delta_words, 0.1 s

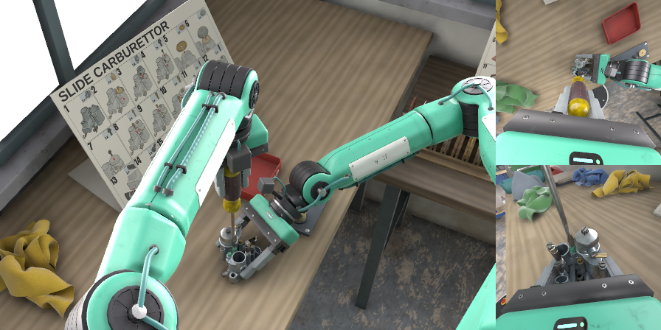R -33 1033 647, -72 47 -51, -58 1 82, 75. L -33 801 644, 0 100 -2, 90 0 43, 31. Base. Camera 1053, -1 76 65, 100 1 0

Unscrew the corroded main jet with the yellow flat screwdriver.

R right 0 tipaway 0 close 10 L up 3 cw 18 close 31 B500500500
